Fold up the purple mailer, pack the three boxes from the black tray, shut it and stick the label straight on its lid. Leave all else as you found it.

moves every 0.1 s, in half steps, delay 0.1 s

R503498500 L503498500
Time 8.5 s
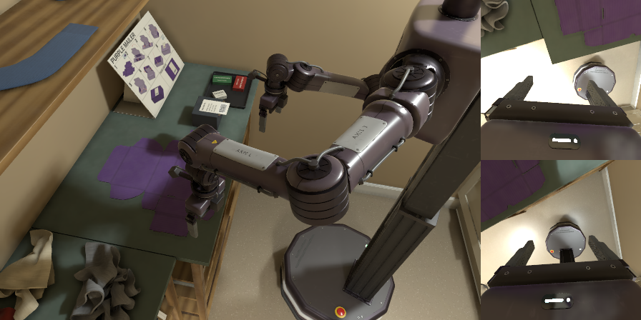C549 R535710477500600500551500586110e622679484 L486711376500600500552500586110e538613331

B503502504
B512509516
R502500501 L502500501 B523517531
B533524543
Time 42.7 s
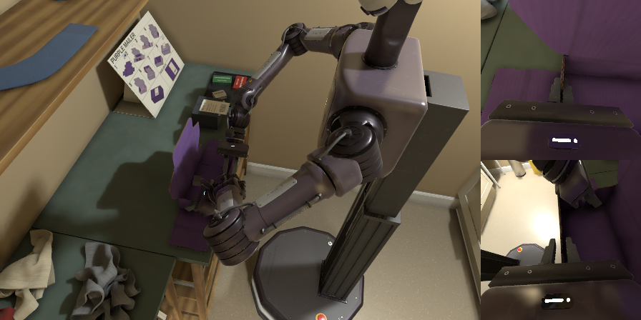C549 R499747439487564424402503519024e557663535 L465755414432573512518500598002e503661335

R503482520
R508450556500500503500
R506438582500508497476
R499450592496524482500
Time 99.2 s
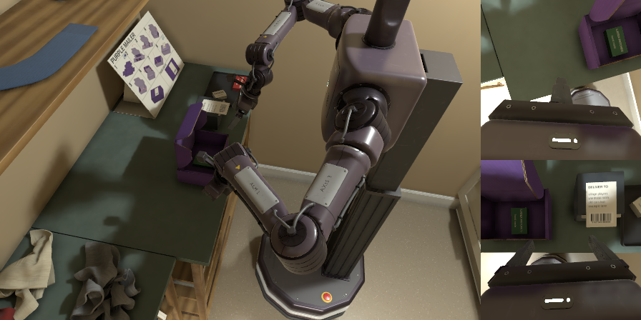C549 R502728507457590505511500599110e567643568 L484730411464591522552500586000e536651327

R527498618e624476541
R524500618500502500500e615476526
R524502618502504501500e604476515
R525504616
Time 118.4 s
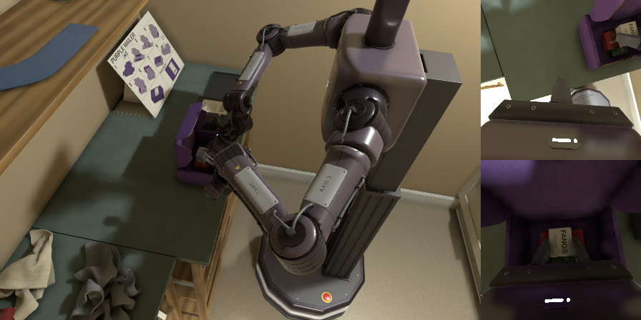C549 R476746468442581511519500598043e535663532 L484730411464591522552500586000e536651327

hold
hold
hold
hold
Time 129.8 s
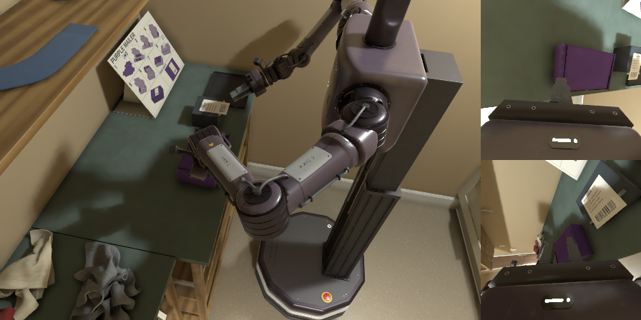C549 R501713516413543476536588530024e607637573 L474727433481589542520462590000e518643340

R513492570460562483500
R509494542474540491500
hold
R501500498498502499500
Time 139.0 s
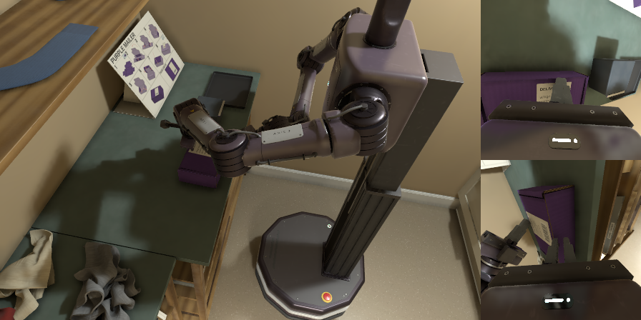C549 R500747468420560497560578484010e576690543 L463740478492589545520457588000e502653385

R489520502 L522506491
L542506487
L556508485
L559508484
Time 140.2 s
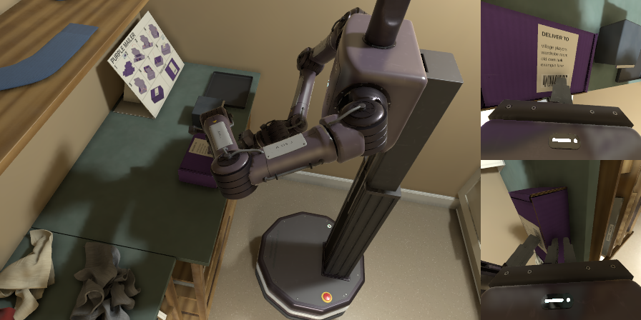C549 R498749468420560497560578484010e576691543 L487741472491589545520457588000e505655371

L511506496
hold
R504494501 L509498492498500499540
R522470511 L506466472496500502540
R540444527500500500540 L501432448494498505540
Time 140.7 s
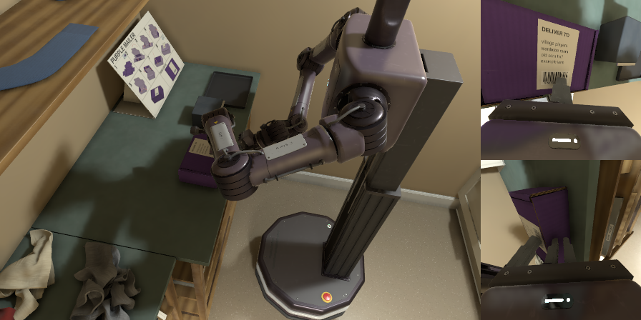C549 R499748469420560497560578484010e577690544 L489741471492589544520458589000e505654368

R534432548 L495432419493496510540e511452436
R511432568 L493454392490496513540e525458416
R493444582 L491466381489496514529e538466409
R485456591 L490466380491496516500e550468410
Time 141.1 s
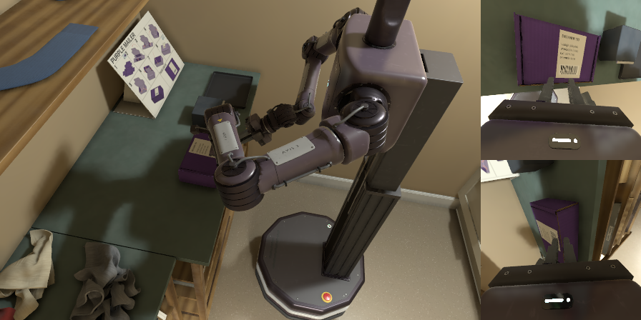C549 R503734481420560497560578484020e584677559 L487728452483591539520465591042e511645351

R484462595 L490468383489496514500e555468414
R486466589 L493470390490496513500e561476426
R492480554 L496482432494498508500e538484459
R500492517 L501494476e512494487
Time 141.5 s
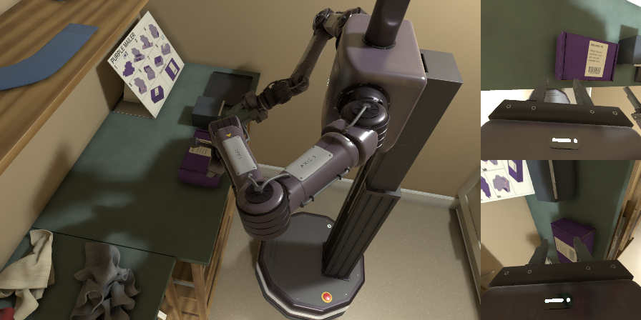C549 R500726501420560497560579484050e592660569 L485721428472591532521473594050e522639335

hold
hold
hold
hold
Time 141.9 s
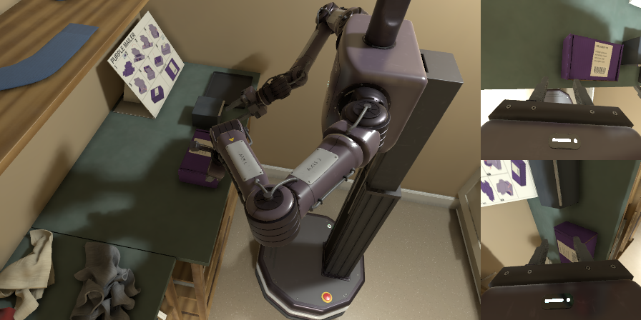C549 R499726501420560497560578484050e593659569 L485721427472591532521474594050e522639335

R502500497
R502500497
hold
hold
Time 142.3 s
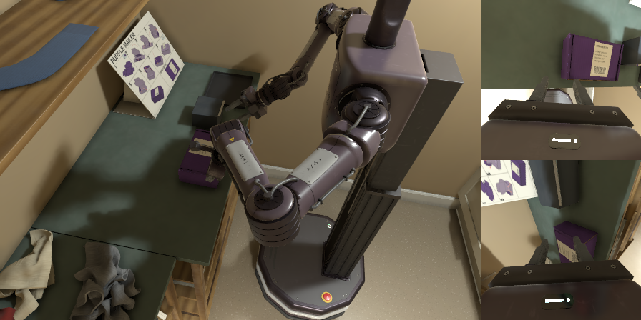C549 R499726501420560497560578484050e592660569 L485721427472591532521474594050e522639335

hold
hold
hold
hold
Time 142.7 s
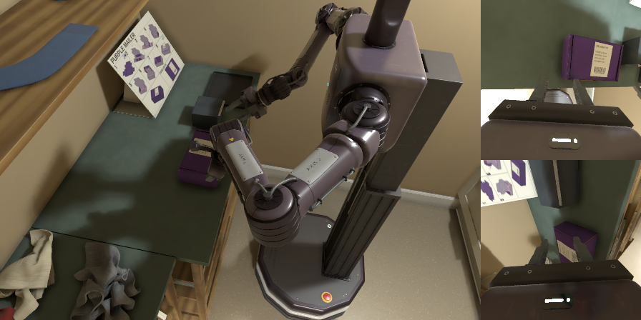C549 R499726501420560497560578484050e592660569 L485721427472591532521474594050e522639335

hold
hold
hold
hold
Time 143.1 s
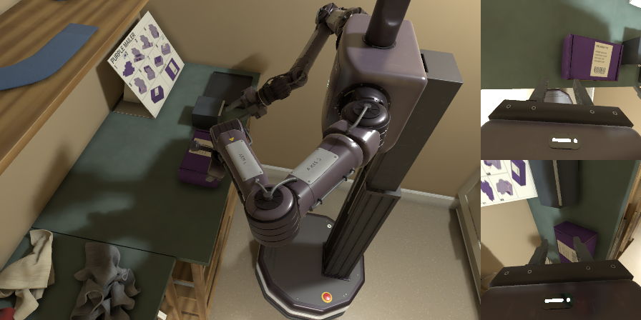C549 R499726501420560497560578484050e592660569 L485721427472591532521474594050e522639335

done
